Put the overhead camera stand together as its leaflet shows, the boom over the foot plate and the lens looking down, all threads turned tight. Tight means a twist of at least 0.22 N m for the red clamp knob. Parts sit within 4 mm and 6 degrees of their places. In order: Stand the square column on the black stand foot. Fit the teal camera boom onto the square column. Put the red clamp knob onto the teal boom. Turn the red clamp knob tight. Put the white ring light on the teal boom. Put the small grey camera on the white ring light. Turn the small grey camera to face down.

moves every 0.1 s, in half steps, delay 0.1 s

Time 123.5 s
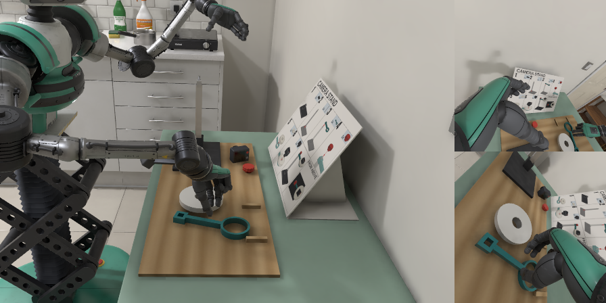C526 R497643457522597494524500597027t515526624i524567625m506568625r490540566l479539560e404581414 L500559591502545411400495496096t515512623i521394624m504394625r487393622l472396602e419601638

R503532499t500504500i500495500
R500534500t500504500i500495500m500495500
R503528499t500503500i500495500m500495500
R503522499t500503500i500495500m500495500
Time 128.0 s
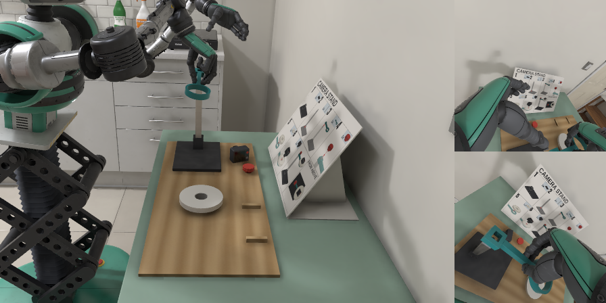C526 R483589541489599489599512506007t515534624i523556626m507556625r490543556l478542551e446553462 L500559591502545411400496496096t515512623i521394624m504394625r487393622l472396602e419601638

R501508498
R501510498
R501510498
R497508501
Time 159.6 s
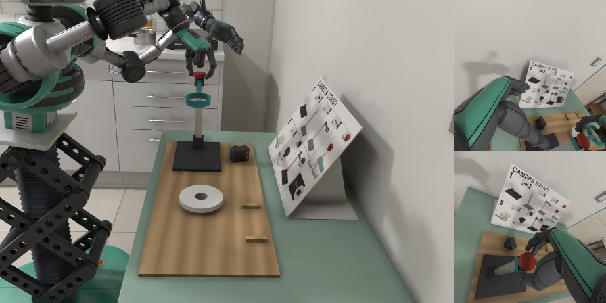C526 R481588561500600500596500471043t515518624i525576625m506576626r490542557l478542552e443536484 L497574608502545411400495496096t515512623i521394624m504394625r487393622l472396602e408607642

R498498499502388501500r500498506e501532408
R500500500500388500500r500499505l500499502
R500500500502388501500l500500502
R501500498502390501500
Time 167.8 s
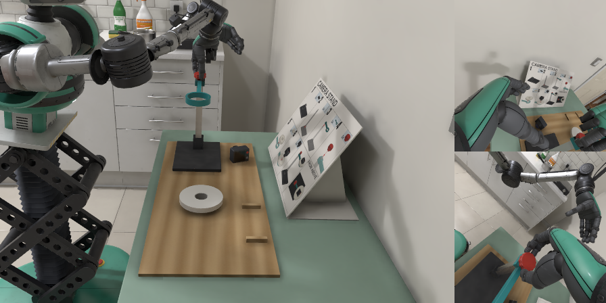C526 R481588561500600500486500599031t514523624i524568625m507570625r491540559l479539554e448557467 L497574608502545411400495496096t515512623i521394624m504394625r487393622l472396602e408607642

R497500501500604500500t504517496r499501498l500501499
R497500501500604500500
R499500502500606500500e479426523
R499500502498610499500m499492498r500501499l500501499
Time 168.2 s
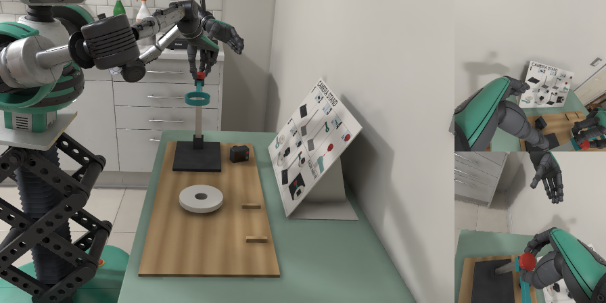C526 R481588561499600501558500581031t515523624i524568625m507569625r490541557l479540552e443544460 L497574608502545411400495496096t515512623i521394624m504394625r487393622l472396602e408607642

R500500500498614499500e484432573
R502500501498616499500
R502498501498616499500r500502499
R499500502499614502500e491482611
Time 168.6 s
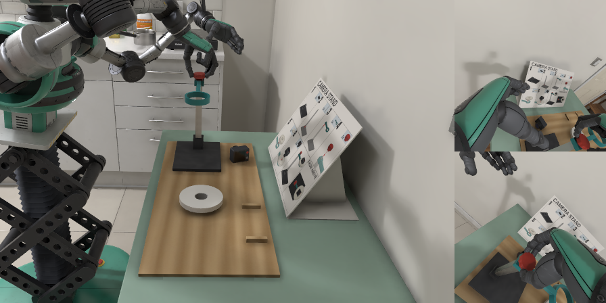C526 R481588561500600501600500504031t515523624i524568625m506569625r490541556l478541551e439530479 L497574608502545411400495496096t515512623i521394624m504394625r487393622l472396602e408607642

R499500502499614502500
R499498502497614501500e512546606
R498500499497604501500t502509498i499496499m500496499e521570588
R497500496499586502500t500499500i500499500m500499500
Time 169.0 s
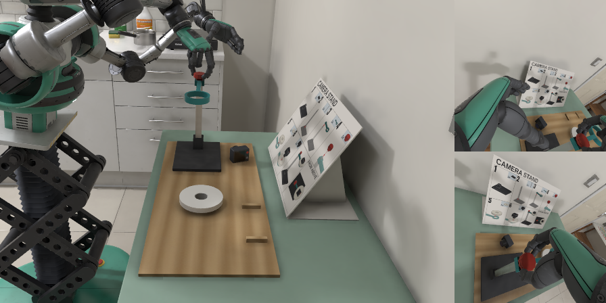C526 R481588562501600501571500430031t515523624i524568626m506569625r490543556l478541551e440536499 L497574608502545411400495496096t515512623i521394624m504394625r487393622l472396602e408607642

Ri500501500m500501500
R496500498499488502500t500499500i500502500m500502500
R496500498499440502500t501499500i500503500m500503500
R498500499500410500500t500498500i500503500m500503500
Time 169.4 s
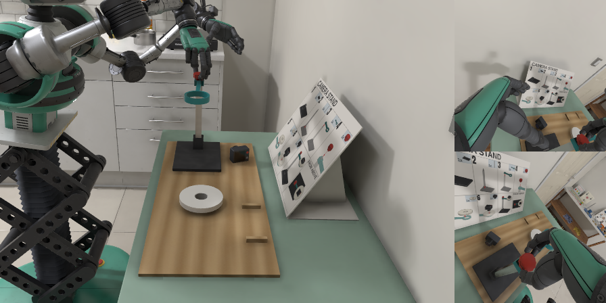C526 R481588561500600501559501419035t515521624i524570626m506571625r490543556l478541551e441538499 L497574608502545411400495496096t515512623i521394624m504394625r487393622l472396602e408607642

R499500497500394500500t500494500i500507500m500506500r500498504l500500502
R498498499502390501500t500495500l500499503
R498500499502390501500t500497500m500503500r500498507l501498506
R498500499503390499500i500501500
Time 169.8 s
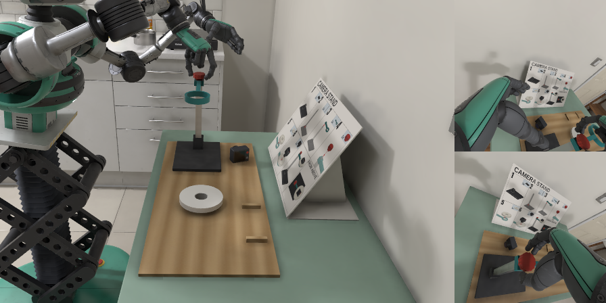C526 R481588561500600500596501472045t515517624i524576626m506576626r490541559l478541553e443537483 L497574608502545411400495496096t515512623i521394624m504394625r487393622l472396602e408607642

R499500497501388498500l500500503
R501498498500388500500r500500502l500500502e499546416
R501500498502390501500r500500502l500500502
R502500501502394501500r500500502
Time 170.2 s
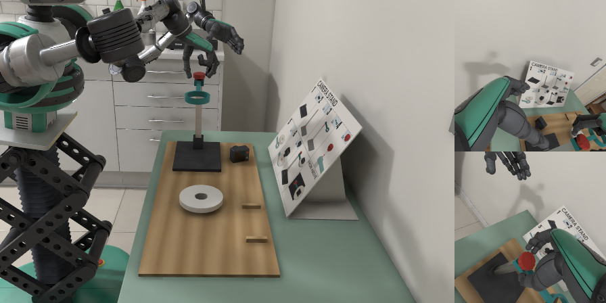C526 R481588561501600500581500559046t515516624i524577626m506577626r490540564l478540558e444548461 L497574608502545411400495496096t515512623i521394624m504394625r487393622l472396602e408607642

R503500499502396501500t500505500i500494500m500495500r500500502
R503500499502394501500
R502500501502400501500t500505500i500494500m500495500e517546532
R499500502502416501500t500504500i500493500m500495500
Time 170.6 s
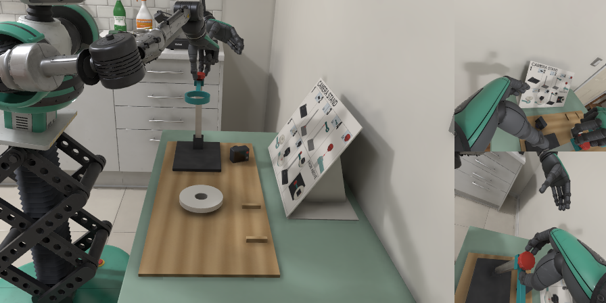C526 R481588561501600500517500598038t515520624i524573626m506573626r490540566l479540559e447559462 L497574608502545411400495496096t515512623i521394624m504394625r487393622l472396602e408607642

R500500500502438501500t500504500i500493500m500495500
R500500500500468500500t500504500i500498500m500495500
R498500499500490500500t500499500m500494500
Rt500502500i499495499m500499500
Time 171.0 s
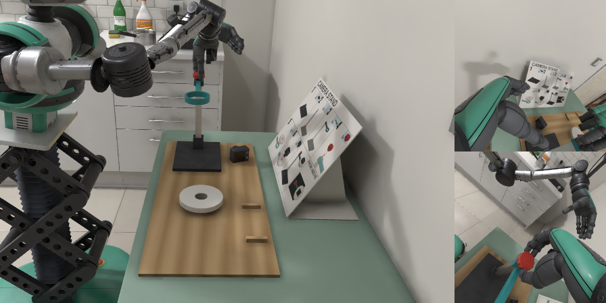C526 R481588561500600501481499598032t515522625i524570626m506568626r490540566l479540559e449562468 L498574608502545411400495496096t515512623i521394624m504394625r487393622l472396602e408607642

R499500497t500509498i499491498m500497498r500500498l500500499
R501500498500504500500t501517496i499488497m500493497r500500497l500500497
R499500497500518500500t502528491i498483495m500487494
R499500497498536499500t504536486i497478493m500483493r500500497e492484473
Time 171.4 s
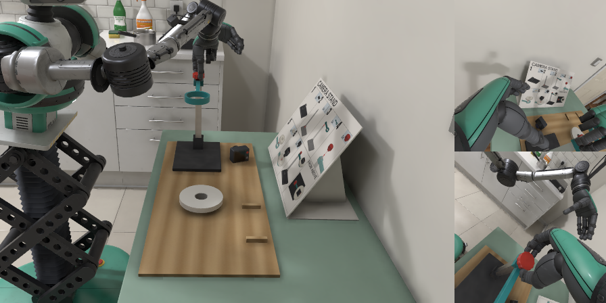C526 R481588561500600501483499599030t515523624i524569626m506567625r490540564l478540557e448562467 L498574608502545411400495496096t515512623i521394624m504394625r487393622l472396602e408607642

R499500497498558499500r500500497l501501498
R498498499500576500500t506536487i497478493m499482493l501501498
R497500501500590500500r500500497l501501498e484452471
R499500502500600500500t506536486l500500498
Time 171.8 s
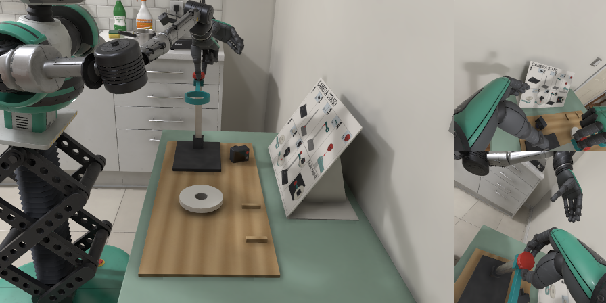C526 R481588561500600501528499596028t513524624i525568626m507567625r490540561l479540555e446555460 L497574608502545411400495496096t515512623i521394624m504394625r487393622l472396602e408607642

R499500502500604500500t507536486m499483493r500500497l500500498
R498500504500606500500
R498500504500600500500t508536486r500501498l500501498e495444552
R499500502498590499500
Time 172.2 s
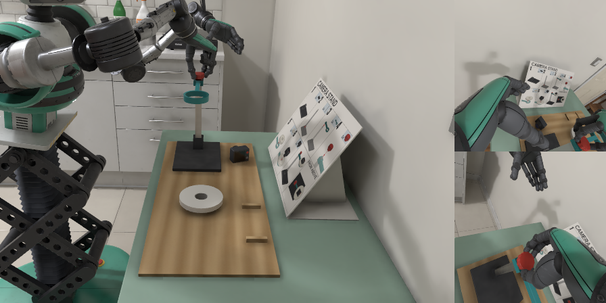C526 R481588561500600501581500559028t512524624i526567626m506566625r490540558l479540553e444546462 L497574608502545411400495496096t515512623i521394624m504394625r487393622l472396602e408607642

R499498502498578499500
R499498502498570499500t511536486r499501499
R500498500498552499500
R498498499497532501500
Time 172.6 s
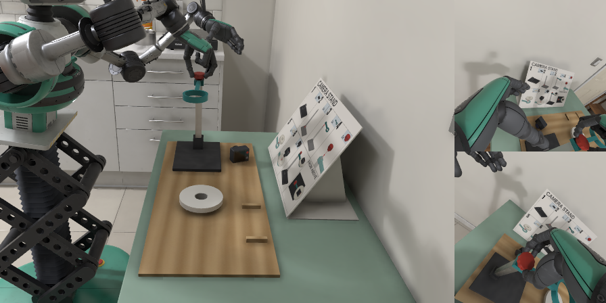C526 R481588562500600501600500500027t510525624i526567626m506567625r490542557l478541551e444539476 L498574608502545411400495496096t515512623i521394624m504394625r487393622l472396602e408607642

R500498500499520502500t514536486i495479493r500501499e498492521
R500498500500518500500
R498498499500518500500t515536485r500501499
R500500500500496500500
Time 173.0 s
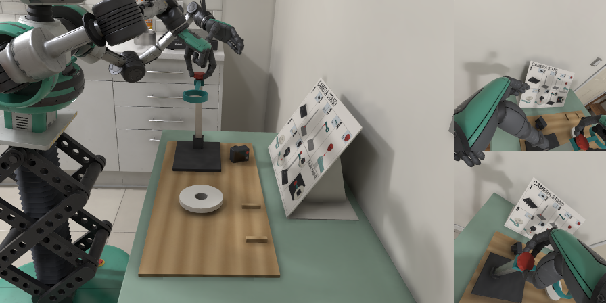C526 R481588561500600501599500485027t510525624i527567626m506566625r490542556l478541551e443538480 L497574608502545411400495496096t515512623i521394624m504394625r487393622l472396602e408607642

Rt516536485i494478492
hold
hold
Rt515537485
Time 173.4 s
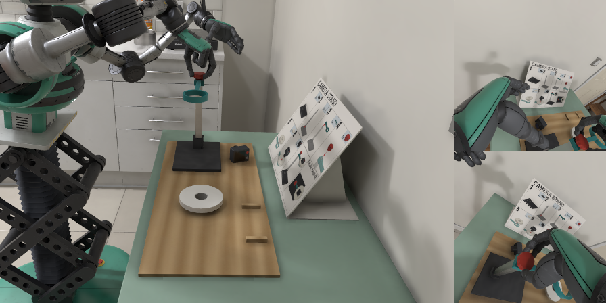C526 R481588561500600501599500489027t512525624i525568626m506566625r490543556l478541551e444538478 L497574608502546411400495496096t515512623i521394624m504394625r487393622l472396602e408607642

R500498500t512527492i496484495m499488495
Rt504508499i499495499m500496499
R500496500t500499500i500501500m500501500
Rt500499500i500502500
Rt501499500i500502500m500502500
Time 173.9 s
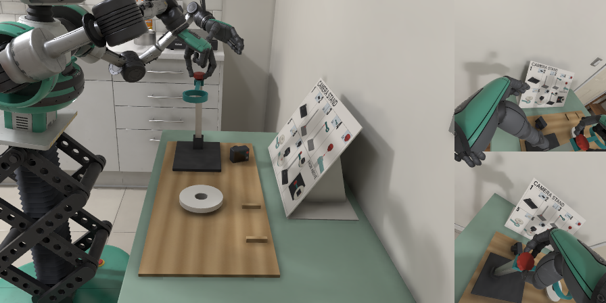C526 R481588561500600501599500489030t511523624i525568626m506567625r490543556l478541551e444538478 L497574608502545411400495496096t515512623i521394624m504394625r487393622l472396602e408607642

Rt501499500i500502500m500502500
Rt502495500i500506500m500506500r500499502l500499502
Rt504490499i499509499m500511499r500499504
Rt503493500m500509500l500498505
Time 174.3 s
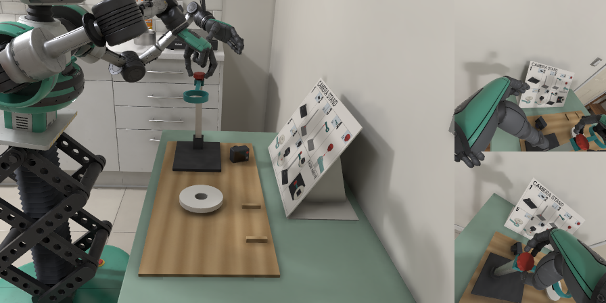C526 R481588561500600501599500489042t512517624i525575626m506574625r490542558l478541553e444538479 L497574608502545411400495496096t515512623i521394624m504394625r487393622l472396602e408607642

Rt502497500m500505500r500499506l500499503
Ri499501500
Rr500500503l501500502
R497502501t501501500r500500502
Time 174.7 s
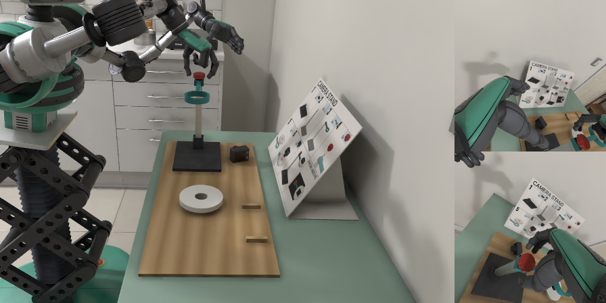C526 R481588561500600501599500488050t514514624i524579625m506579625r490541563l478540556e444538479 L497574608502545411400495496096t515512623i521394624m504394625r487393622l472396602e408607642

Rr500500502
R500500500l500500502
hold
Rr500499501l500500502
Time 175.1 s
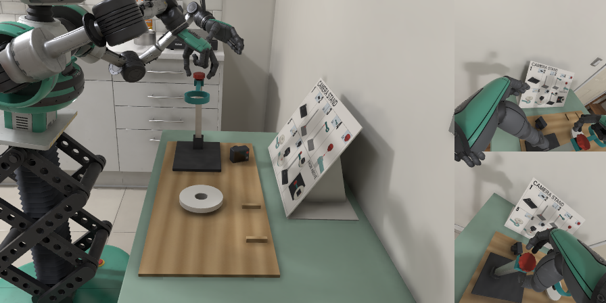C526 R481588562500600501599500488049t515515624i524579625m506579625r490541565l479539558e444538479 L497574608502545411400495496096t515512623i521394624m504394625r487393622l472396602e408607642

R499482497
R500456496i500501500m500501500
R508436477497490501500t500497500i500503500m500503500
R516430448495476502500e484480444
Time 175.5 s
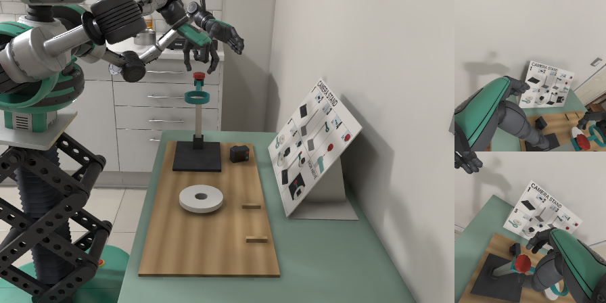C526 R481582561500600501599500489050t515515624i524579625m506579625r490540566l479539559e443537478 L497574608502545411400495496096t515512623i521394624m504394625r487393622l472396602e408607642

R527448415495462502500e482494407
R534478389493452501500
R533510377489446499500
R530534380487446495500
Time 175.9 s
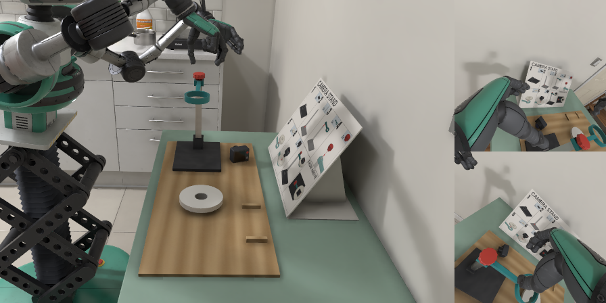C526 R488575538501600494597500523055t515512624i524582625m506582625r490540566l479539559e438539454 L497574608502545411400495496096t515512623i521394624m504394625r487393622l472396602e408607642

R524554386486450493500e458554387
R519566392487452491500e448550398
R514576397486456488500
R509586403484462487500
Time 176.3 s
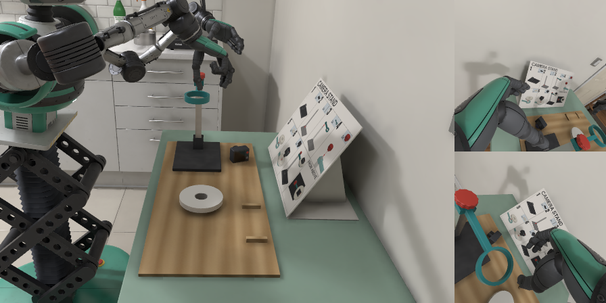C526 R493586517510599487585498552055t515512624i524582625m506582625r490540566l479539559e431547437 L497574608502545411400495496096t515512623i521394624m504394625r487393622l472396602e408607642

R507596411484468487500
R504604420483472484500
R500612432483474484500
R497618442483478484500e458540469
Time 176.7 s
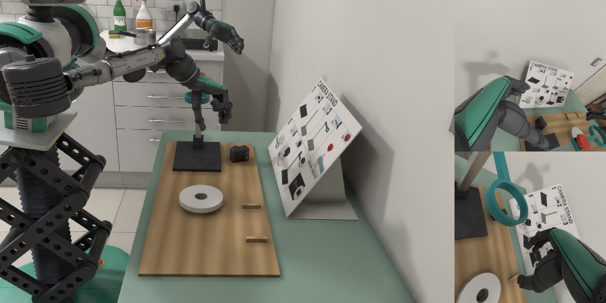C526 R495610497526594479569497573055t515512624i524582625m506582625r490540566l479539559e417562420 L497574608502545411400495496096t515512623i521394624m504394625r487393622l472396602e408607642

R495618454485484485500e468532479
R494610469486488488500
R494594481489492492500
R498572492492496494500
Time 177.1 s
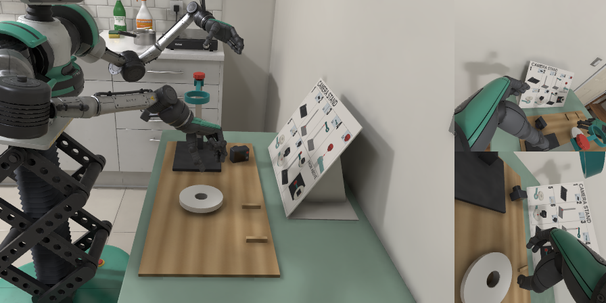C526 R494631490536589473561499579055t515512624i524582625m506582625r490540566l479539559e413567418 L497574608502545411400496496096t515512623i521394624m504394625r487393622l472396602e408607642

R499544497
hold
hold
hold
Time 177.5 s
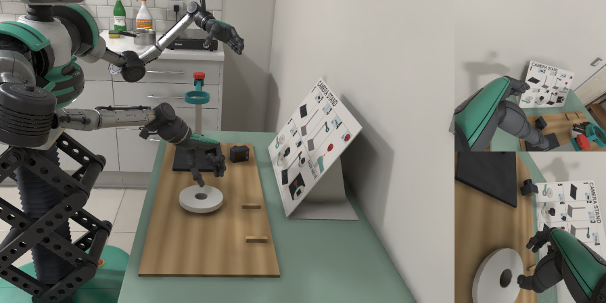C526 R494639489538588471560500580055t515512624i524582625m506582625r490540566l479539559e414571418 L498574608502545411400495496096t515512623i521394624m504394625r487393622l472396602e408607642

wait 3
R500498500
hold
hold
R500502500
R500510500
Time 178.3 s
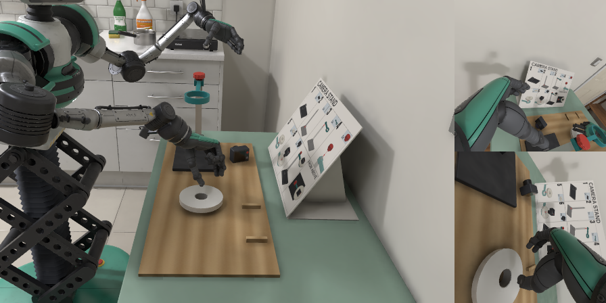C526 R494638489538588472561500580055t515512624i524582625m506582625r490540566l479539559e414571418 L497574608502545411400495496096t515512623i521394624m504394625r487393622l472396602e408607642

R500522500t500504500i500497500m500497500
R500530500500498500500t500506500i500495500m500495500
R500532500i500495500
R500532500t500504500i500495500m500495500
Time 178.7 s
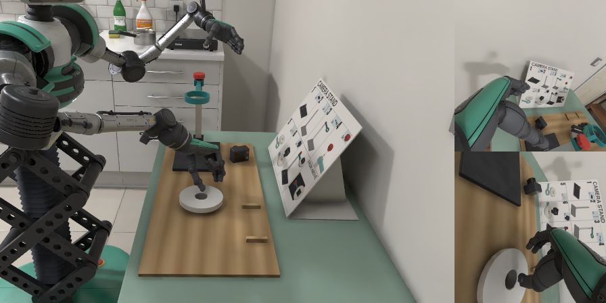C526 R494643489538588472560500580048t515516624i524578625m506578625r490540566l479539559e414572418 L497574608502545411400495496096t515512623i521394624m504394625r487393622l472396602e408607642

R498530499t500504500i500495500m500495500
R498522499i500495500m500495500
R500514500t500504500i500495500m500495500
R500508500t500499500i500495500m501500500
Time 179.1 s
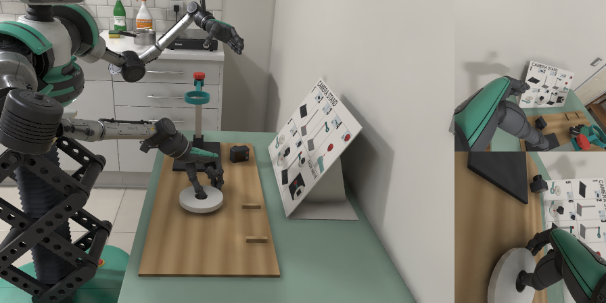C526 R494649489538588472560499580038t515519624i524572625m506572625r490540566l479539559e416575419 L497574608502545411400495496096t515512623i521394624m504394625r487393622l472396602e408607642

Ri500499500m501500500
Rt501507499i500498499m500497499r500500499
Rt502515498i499495499m499493498r500500497l500500497
Rt502519496i499493498m499492497l501500497
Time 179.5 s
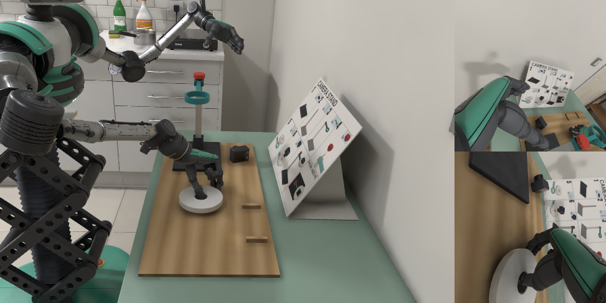C526 R494650489538588472560500580037t515519624i524571625m506572625r490540566l479539559e416575419 L497574608502545411400495496096t515512623i521394624m504394625r487393622l472396602e408607642

Rr500500497
R500496500t502517496i499491498m500491497r500500497l501501498
R502484501l500500498
R501468503501502498500t501517497m500491498r500500497l500500498
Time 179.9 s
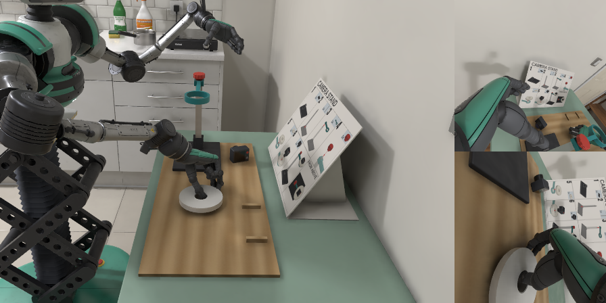C526 R494649489538588472560500580035t515521624i524571625m506571625r490540562l479540556e416575419 L497574608502545411400495496096t515512623i521394624m504394625r487393622l472396602e408607642

R501448503r500500497l500500498e496478495
R499430502
R501412503t500517496r500501497l500501498
R503398506499500502500
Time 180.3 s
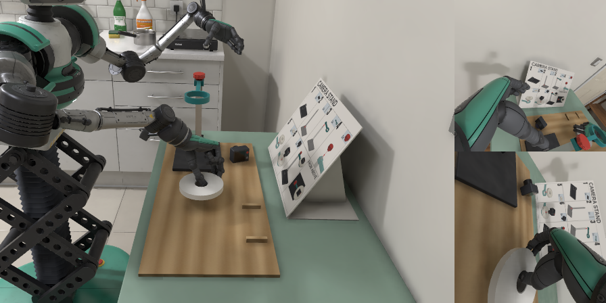C526 R494637490539588472561499580035t516520624i523571625m506571625r490540559l479540553e414571418 L498574608502545411400495496096t515512623i521394624m504394625r487393622l472396602e408607642

R504384514
R504376522496502503500r499501499l500501499e513456509
R504374531495502502500
R503376542493504501500
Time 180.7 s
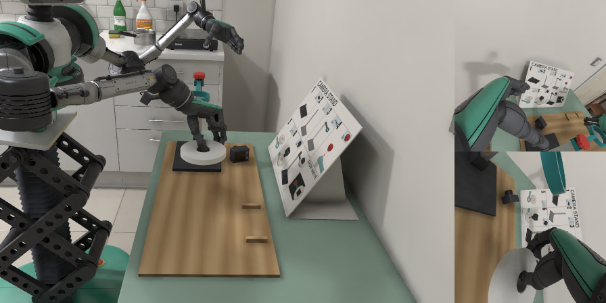C526 R495613493538588470561500579035t515520624i523571625m506571625r490541557l478541552e414564418 L497574608502545411400495496096t515512623i521394624m504394625r487393622l472396602e408607642

R498386555492504502500t499517496r500502499l500500499
R495392570492502502500e552442552
R489404585492502502500e556436566
R483416595491502500500e556440577
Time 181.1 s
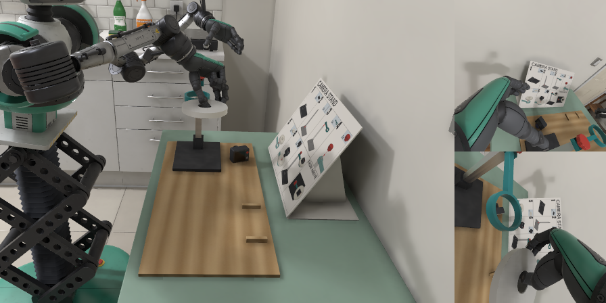C526 R494589505536586465563505578035t514520624i523571625m506571625r490543556l478542551e423553426 L498574608502545411400495496096t515512623i521394624m504394625r487393622l472396602e408607642

R477438603492500498500e552448582
R473466603495498497500e542456579
R476496589497498496500
R481522569497498496500
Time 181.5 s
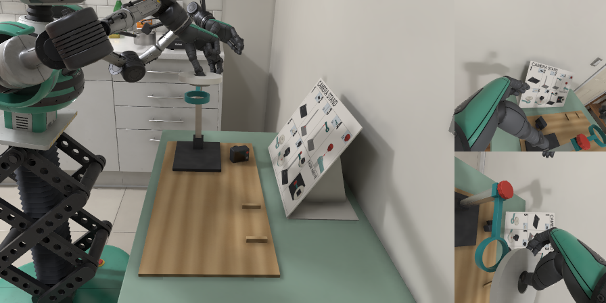C526 R489579529537584461563508578035t514520624i523570625m506571625r490543556l478541551e435541446 L497574608502545411400495496096t515512623i521394624m504394625r487393622l472396602e408607642

R487536541
R494536520
R497524505
hold
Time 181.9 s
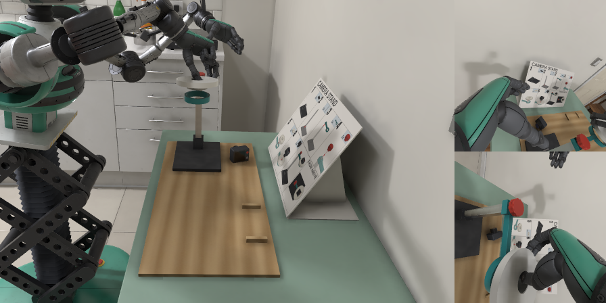C526 R487585534538583460562509578035t514520624i523570625m506571625r490543556l478541551e438542451 L498574608502545411400495496096t515512623i521394624m504394625r487393622l472396602e408607642

hold
hold
R500500500
R500504500
R500508500498498499500
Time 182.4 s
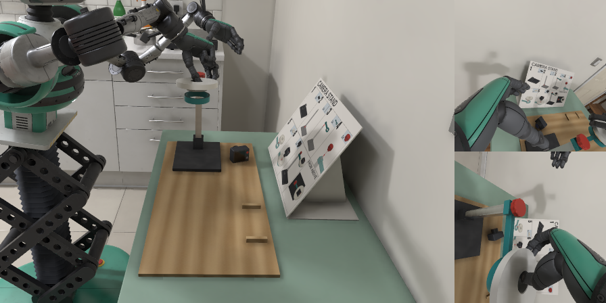C526 R487586534538583460562508578035t514520624i523570625m506571625r490543556l478541551e438542451 L497574608502545411400495496096t515512623i521394624m504394625r487393622l472396602e408607642

R500510500
R500512500
R500512500498498499500
R500510500
